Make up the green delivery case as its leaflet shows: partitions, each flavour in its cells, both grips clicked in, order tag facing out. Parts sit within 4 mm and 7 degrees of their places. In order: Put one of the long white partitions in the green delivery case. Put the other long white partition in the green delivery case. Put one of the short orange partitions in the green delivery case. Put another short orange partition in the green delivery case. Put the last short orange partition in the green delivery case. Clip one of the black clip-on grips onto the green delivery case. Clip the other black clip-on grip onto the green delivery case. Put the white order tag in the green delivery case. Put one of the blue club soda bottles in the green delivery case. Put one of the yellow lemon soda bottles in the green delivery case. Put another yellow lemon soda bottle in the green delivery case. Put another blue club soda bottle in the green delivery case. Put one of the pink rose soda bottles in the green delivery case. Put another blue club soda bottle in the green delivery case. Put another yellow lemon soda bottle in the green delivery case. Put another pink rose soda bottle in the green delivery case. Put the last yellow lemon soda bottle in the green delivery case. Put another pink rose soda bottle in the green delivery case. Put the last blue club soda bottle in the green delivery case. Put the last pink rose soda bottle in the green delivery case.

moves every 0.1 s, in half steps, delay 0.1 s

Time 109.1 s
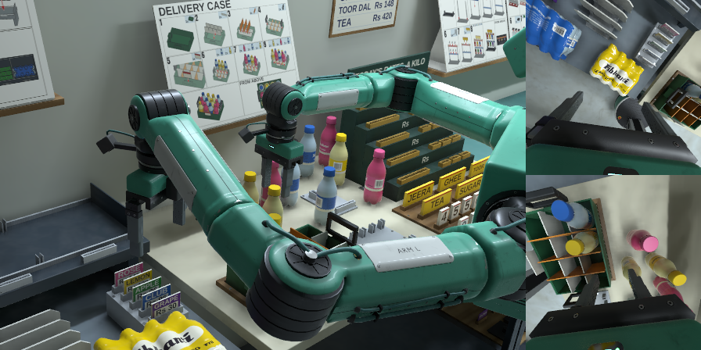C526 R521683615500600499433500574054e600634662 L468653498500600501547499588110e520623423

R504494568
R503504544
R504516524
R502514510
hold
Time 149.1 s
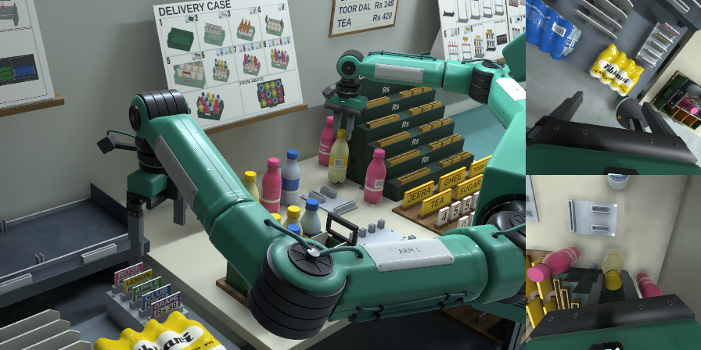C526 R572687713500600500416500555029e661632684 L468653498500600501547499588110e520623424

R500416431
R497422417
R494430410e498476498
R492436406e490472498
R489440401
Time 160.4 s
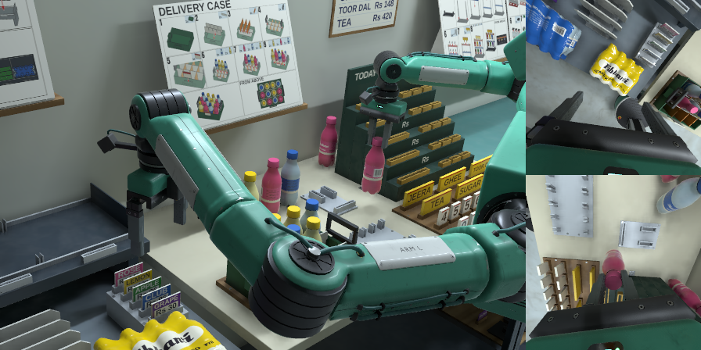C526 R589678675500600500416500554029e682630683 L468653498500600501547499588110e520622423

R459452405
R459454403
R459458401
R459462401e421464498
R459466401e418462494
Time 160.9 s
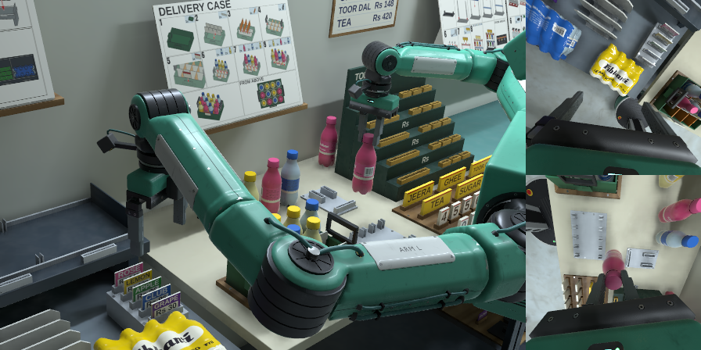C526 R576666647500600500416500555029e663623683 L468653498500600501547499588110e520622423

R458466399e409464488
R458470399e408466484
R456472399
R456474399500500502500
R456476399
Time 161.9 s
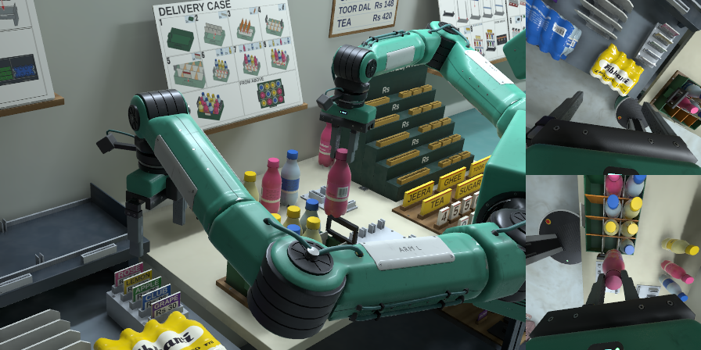C526 R554659597499600500416499554029e616607667 L468653497500600501547499588110e520622423

R494548475e470520488
R501542492
R504524499
hold
hold
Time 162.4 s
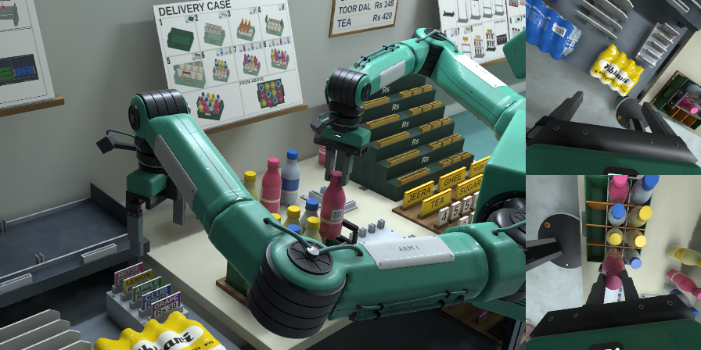C526 R553668594499600500416499554029e612611666 L468653497500600501547499588110e520622423

hold
hold
R505498503
hold
R505496503
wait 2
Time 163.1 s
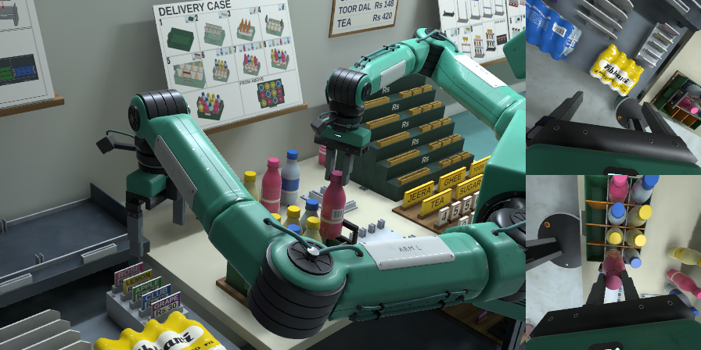C526 R553668594499600500416499554029e612611666 L468653498500600501547499588110e520622423

hold
R502508500
R502520500
R502528500
R502530500
R502536500
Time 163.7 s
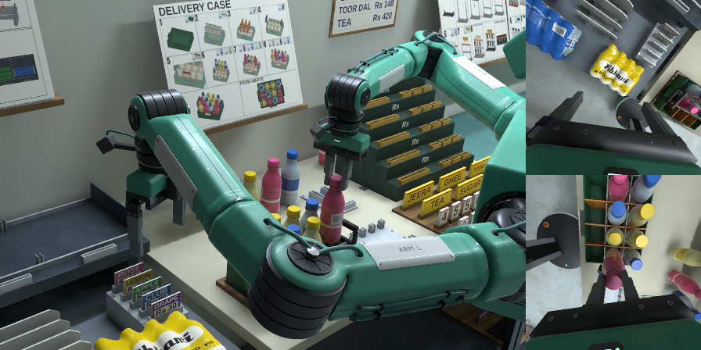C526 R553673594499600500416499554029e611614667 L468653498500600501547499588110e520622423

R502544500
R504550501e492524499
R504550501e494524501
R504546501e494526501
R502540500e494522501
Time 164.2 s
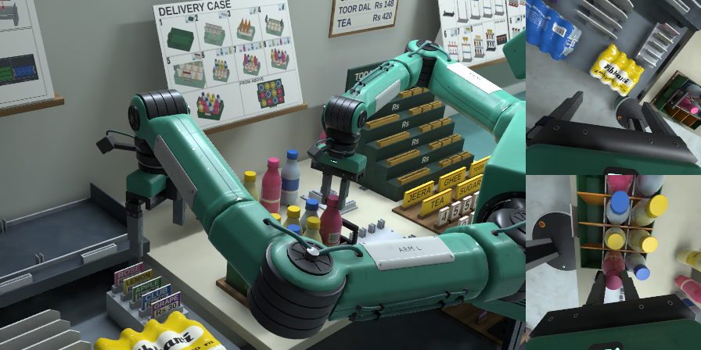C526 R553686594499600500416499554029e609621667 L468653498500600501547499588110e520622423

R502530500
R502518500
R504508501
hold
hold
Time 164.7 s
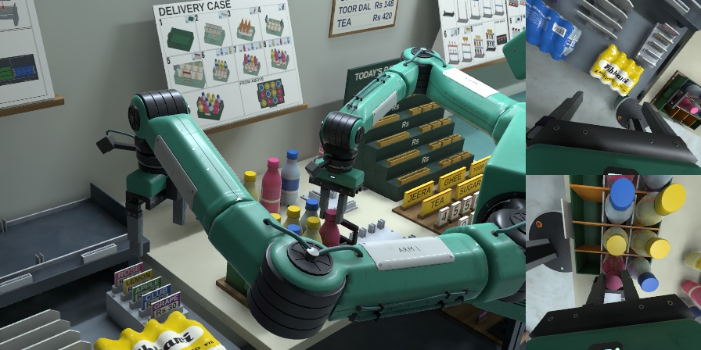C526 R553692594499600500416499554029e609623667 L468653498500600501547499588110e520622423

hold
R502500502500500500517
hold
hold
hold
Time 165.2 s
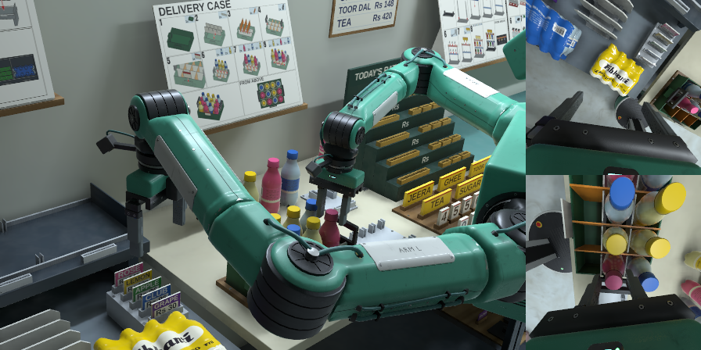C526 R553693594499600500416499554046e609623667 L468653498500600501547499588110e520622423

R502496500
R502478500
R502460500500500500508
R499454504500498500500
R492460511502496500500
R474478528502492500500
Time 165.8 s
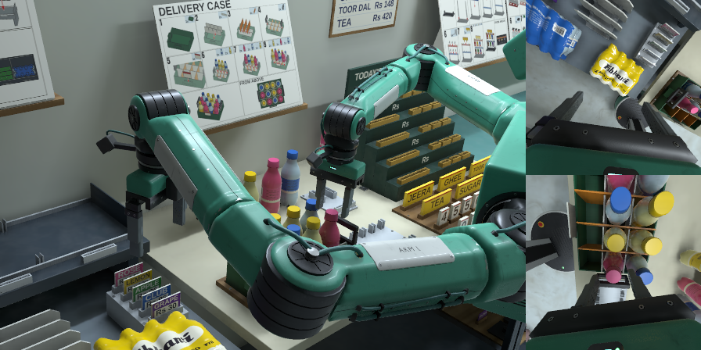C526 R552684595499600500415499553054e610620667 L468653497500600501547499588110e520622423

R456492543504488497500e495496497
R442498557506482497500e489498492
R431498565508476497500e484502490
R428500572508474497500e480504487
R426498572508474497500
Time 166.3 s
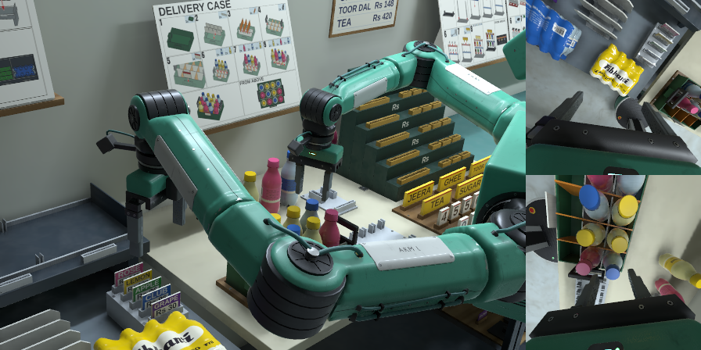C526 R538683608502600505408500540054e607619665 L468653498500600501547499588110e520622423

R426496572510474498500
R426496572510474498500
R426498572510474498500
R428498570510474500500e467502473
R435496563508478501500e469500472
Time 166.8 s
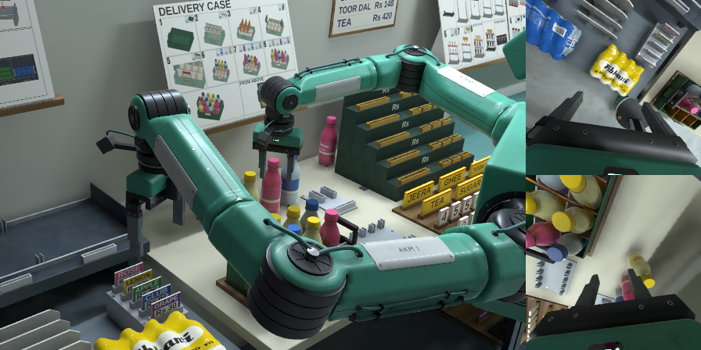C526 R518683628503599513401501517054e599621660 L468653498500600501547499588110e520622423

R443494553506482501500e472504474
R463504538504488501500
R482514525
R494512511502498502500
hold
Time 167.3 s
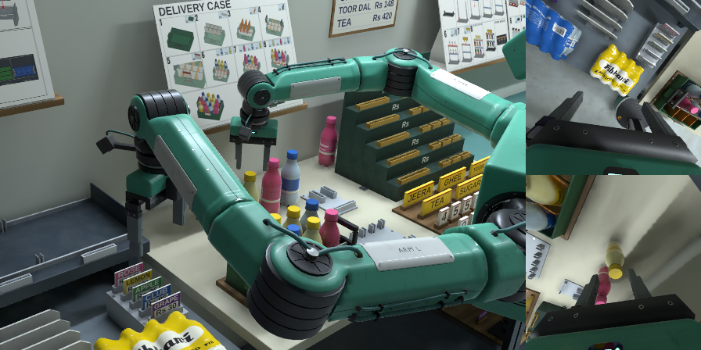C526 R506685639501599517400500505054e595622656 L468653498500600501547499588110e520622423

hold
hold
R503518504
R503536508
R503542510
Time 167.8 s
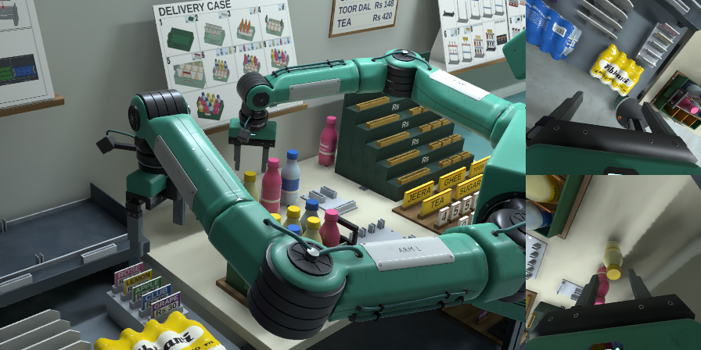C526 R506687639501598517400500505054e595625656 L468653497500600501547499588110e520622423

R503536508500500502460
R505522503500500502460
R504508501500500500460
R502498502500500500467
hold
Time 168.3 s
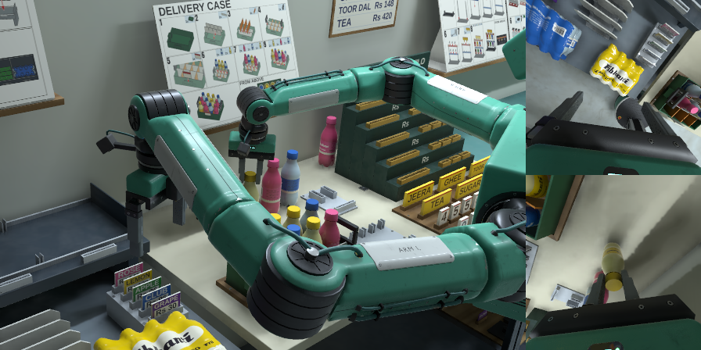C526 R506694640501598517400500505029e595627657 L468653498500600501547499588110e520622423

hold
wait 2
R504478499
R505456495e497476494
R511430480e503460495
R521414462500498502500
